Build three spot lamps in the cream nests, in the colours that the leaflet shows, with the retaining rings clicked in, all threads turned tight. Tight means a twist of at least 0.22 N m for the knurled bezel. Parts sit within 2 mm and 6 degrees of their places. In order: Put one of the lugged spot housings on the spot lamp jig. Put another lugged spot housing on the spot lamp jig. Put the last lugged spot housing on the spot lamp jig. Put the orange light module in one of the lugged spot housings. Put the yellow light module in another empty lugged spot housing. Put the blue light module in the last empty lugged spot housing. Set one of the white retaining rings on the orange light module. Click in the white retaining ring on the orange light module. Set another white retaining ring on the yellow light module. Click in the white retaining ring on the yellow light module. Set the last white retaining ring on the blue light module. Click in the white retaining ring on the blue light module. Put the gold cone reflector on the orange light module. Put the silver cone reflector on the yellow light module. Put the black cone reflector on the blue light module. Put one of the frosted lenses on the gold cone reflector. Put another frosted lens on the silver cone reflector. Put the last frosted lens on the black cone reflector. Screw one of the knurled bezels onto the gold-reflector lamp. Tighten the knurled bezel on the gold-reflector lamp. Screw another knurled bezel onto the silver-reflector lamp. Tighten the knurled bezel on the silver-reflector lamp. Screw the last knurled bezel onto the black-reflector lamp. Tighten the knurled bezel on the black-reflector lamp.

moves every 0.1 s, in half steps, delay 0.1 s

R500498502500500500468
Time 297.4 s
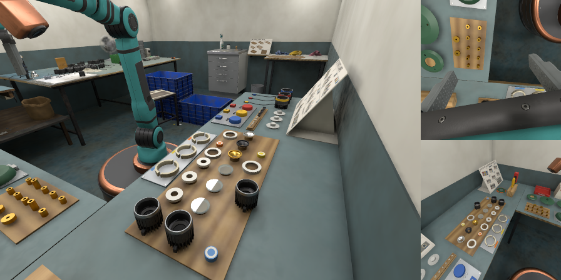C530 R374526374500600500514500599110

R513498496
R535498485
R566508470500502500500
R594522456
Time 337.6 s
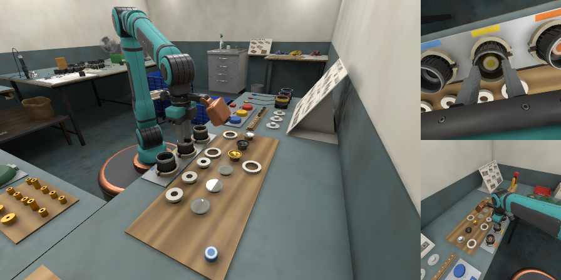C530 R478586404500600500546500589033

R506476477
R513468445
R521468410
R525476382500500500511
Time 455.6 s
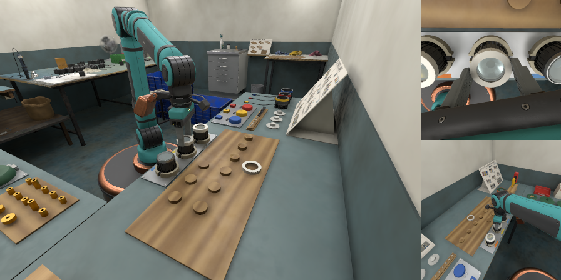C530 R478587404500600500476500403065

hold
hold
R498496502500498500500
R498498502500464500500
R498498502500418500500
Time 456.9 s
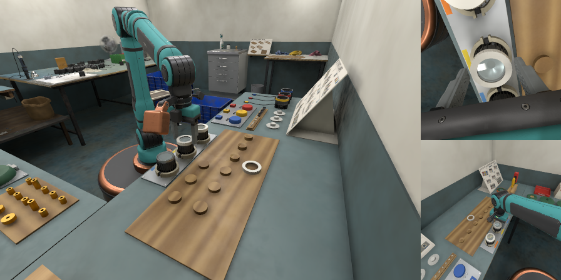C530 R478587404500600500596500472069

R500498502500344498500
R498496502500344498500
R498496502500344498500
R498496502500344498500
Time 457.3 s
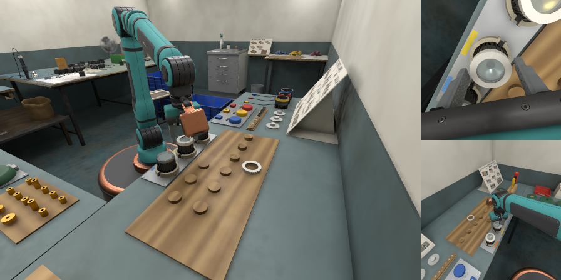C530 R479587404500600500586500551069

R498498502500344498500
R500498502500348498500
R500498502500382498500
R500498502500426500500
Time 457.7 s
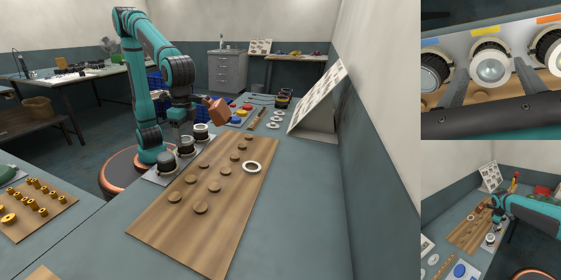C530 R479587404500600500524500597069

hold
R498498502500488500500
hold
hold
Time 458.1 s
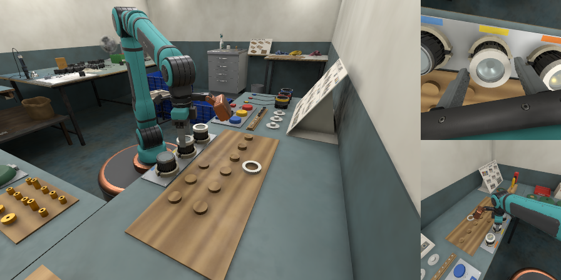C530 R479587404500600500509500600069

hold
R498496502500500500483
hold
hold
R500498502
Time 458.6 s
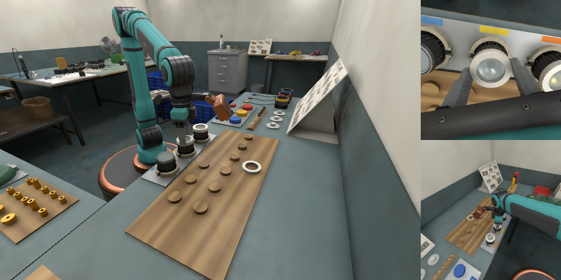C530 R478587404500600501509499600059

R500498502500504500500
R500498502500538500492
R500498502500580500500
R500498502498620500500
R498498502498642500500
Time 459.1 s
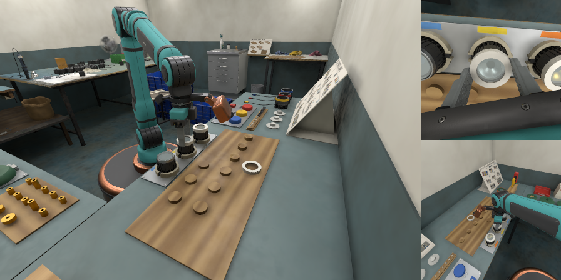C530 R478587404500600501531499595059

R498498502498650500500
R498498502498652500500
R498498502500652500500
R500498502500652502500
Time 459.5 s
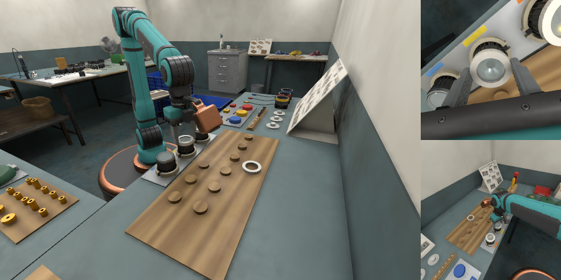C530 R478587404501600500589499546059

R500498502500654502500
R500498502500654502500
R498498502500654500500
R498498502500652500500
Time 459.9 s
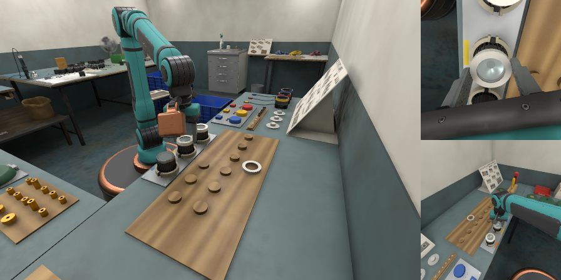C530 R479587404501600500595499468059

R498498502500638500500
R500498502502616502500
R500498502502596500500
R500498502502586500500
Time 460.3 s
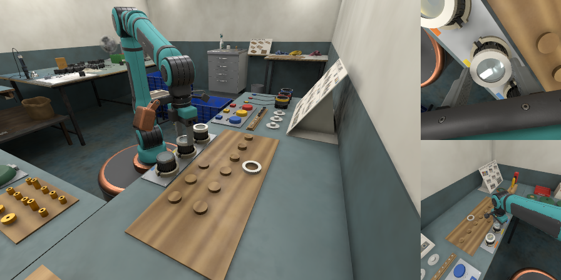C530 R478587404500600499551499414059

R498498502500582500500
R498498502500580500500
R498498502500562500500
R498498502500540500500
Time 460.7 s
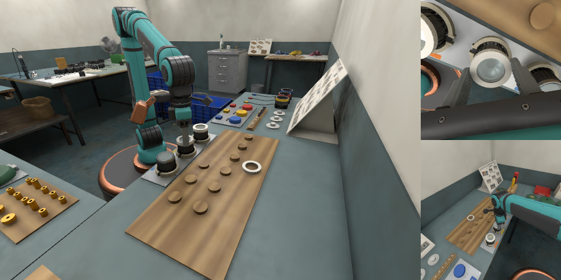C530 R478587404500600499512499401059

hold
hold
hold
hold
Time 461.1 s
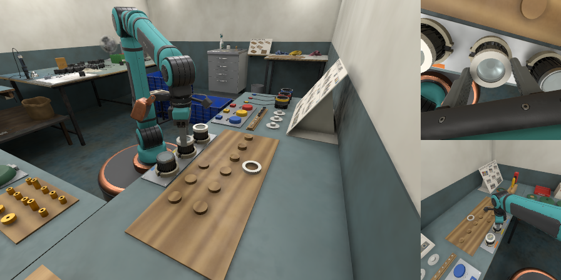C530 R478587404500600499500499400059

R500498502500502500511
hold
hold
R497498504500502500500
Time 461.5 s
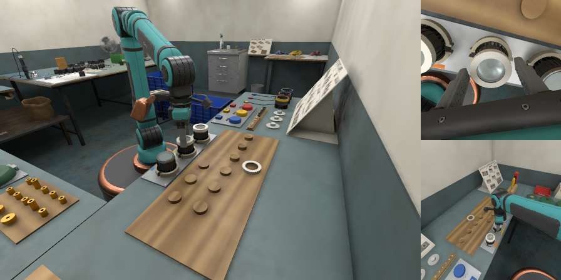C530 R479587404500600500500500400070

R498496502
R502480500500492500500
R509462497500478500500
R532454487500446500500
R559458475500412500507
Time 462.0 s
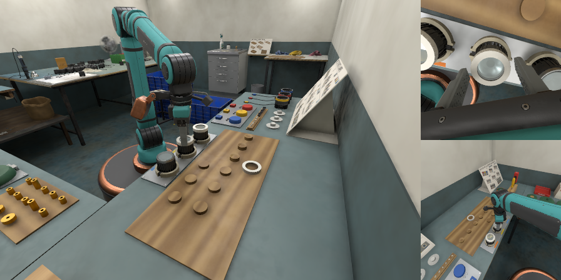C530 R480583404500600500509500400070

R581472464500384500500
R594484458500368500500
R598494457500362498500
R600498457500360498500
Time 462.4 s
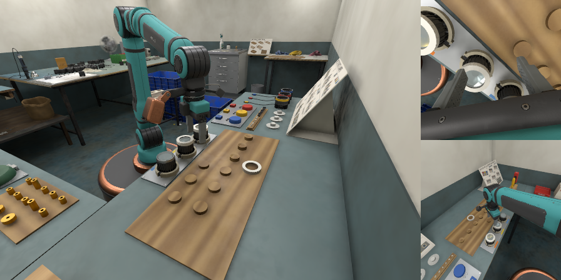C530 R493580398499600500566500425077

R600504455500362498500
R600508455500362498500
R598512455500362498500
R598514455500362498500
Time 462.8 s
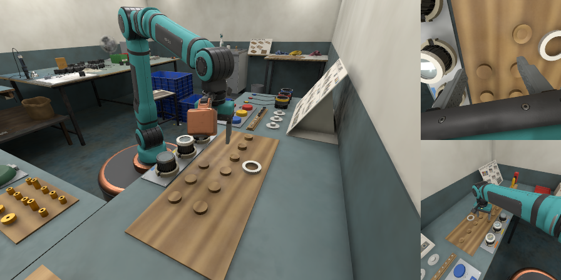C530 R508581391499600501599501489077

R598518457500360498500
R598524457500362498500
R594532458500362498500
R589540462501368496500
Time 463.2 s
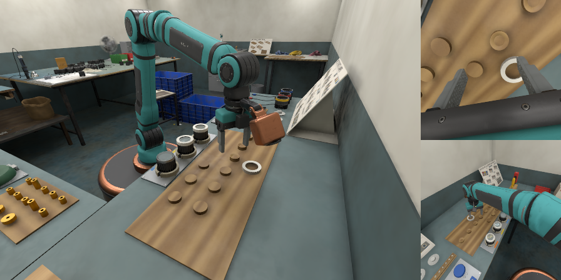C530 R523585384499600501582501558077

R572544469501396496500
R552546478500432498500
R530536489500466498500
hold
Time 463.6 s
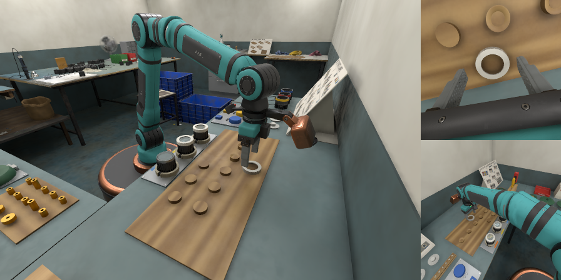C530 R533592380499600501547500588077

hold
R500500500
hold
hold
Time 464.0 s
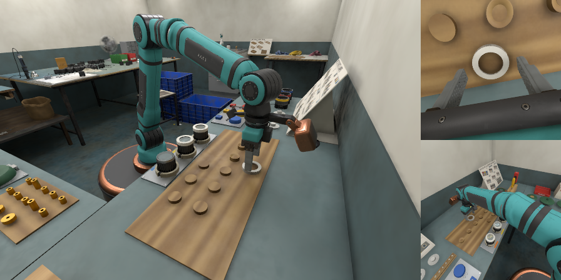C530 R533593379500600501545499589077

hold
R498510502
R498522502
R498530502
R497530504
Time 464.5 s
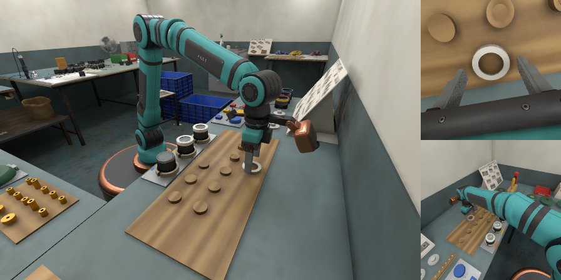C530 R533595379500600501546499589077

hold
R500508502
R500502502
R500498502498500500475
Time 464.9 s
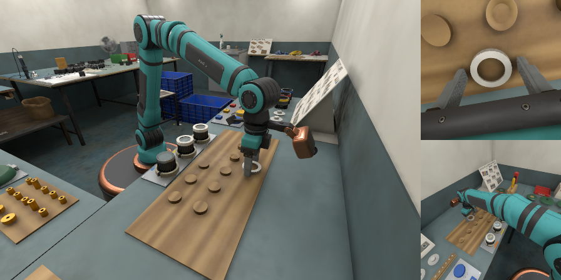C530 R533599380500600501546499589077

hold
hold
R498498502500500500500
hold
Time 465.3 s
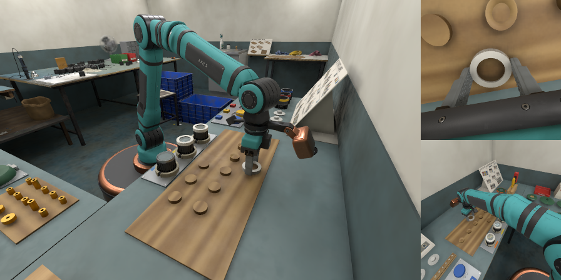C530 R533599380500600500546500589059

R498498502500500500492
hold
hold
R489476502500484500500
R473456502500464500500
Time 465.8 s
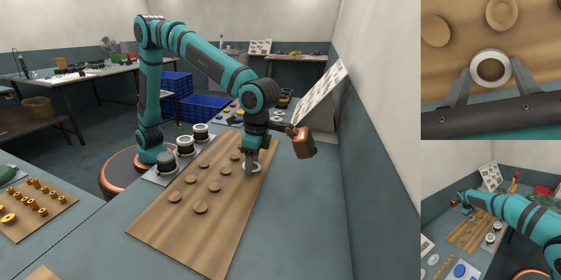C530 R533599380500600500545500589059

R441438503500432500500
R411430502500404500500
R384434502500384500500
R370440503500372500500
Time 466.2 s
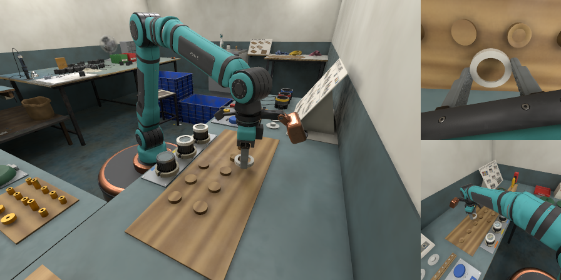C530 R523590379500600500504500600059

R364446504502368500500
R362450504500366500500
R360454504500366502500
R358458503500366502500
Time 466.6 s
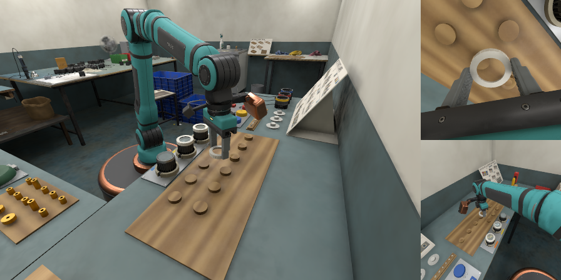C530 R502582380501600500439501579059

R356464503500366502500
R356470503502368502500
R356482503500370502500
R364492502500380502500
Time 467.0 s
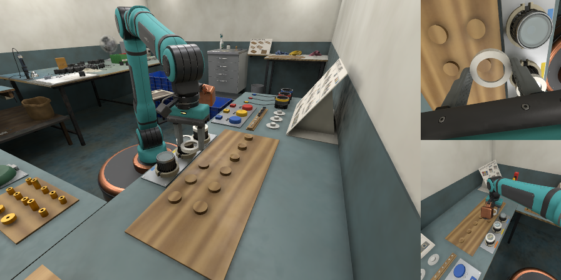C530 R481578380501600500402501521059

R390510503500410502500
R423520502
R455522501
R477512502500492502500
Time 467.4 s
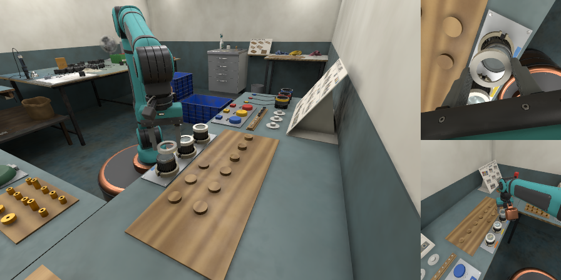C530 R467580380500600500402500482059

R489504502
hold
R498498502
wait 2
R500510502
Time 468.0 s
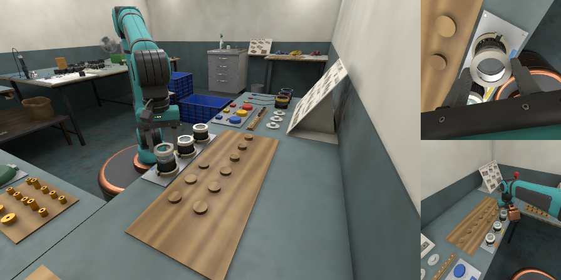C530 R466581380500600500402500481059

R500522502
R500532502
R500532502
R498522502
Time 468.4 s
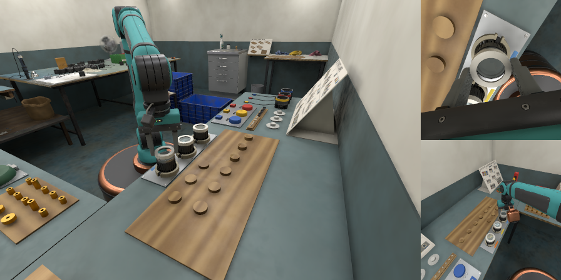C530 R466585380500600500402500481059

hold
hold
hold
R498500502500546500500
R498500502500592500500
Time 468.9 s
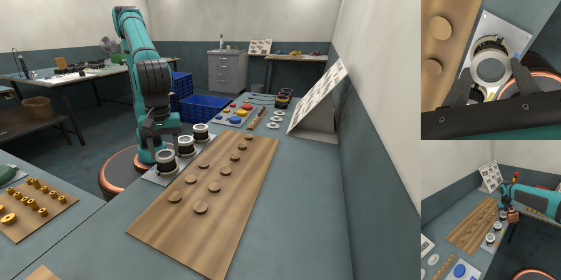C530 R466586380500600500402500481059

R499500504500634500500
R499500504500652500500
R499500504500658500500
R499500504500660500500
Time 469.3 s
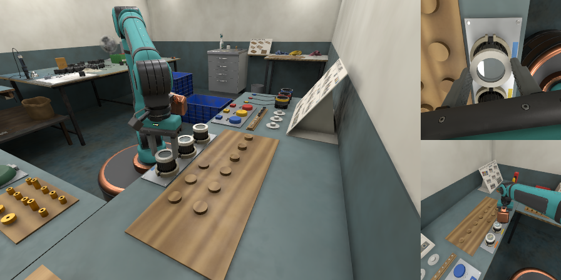C530 R466586380499600500410499544059

R499500504500660500500
R499500504500660500500
R499500504500660500500
R499500504500660500500
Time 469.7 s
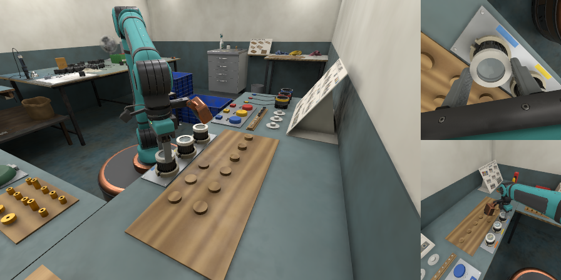C530 R466586380500600501473499596059

R499500504500660500500
R499500504500660500500
R499500504500660500500
R499500504500660500500
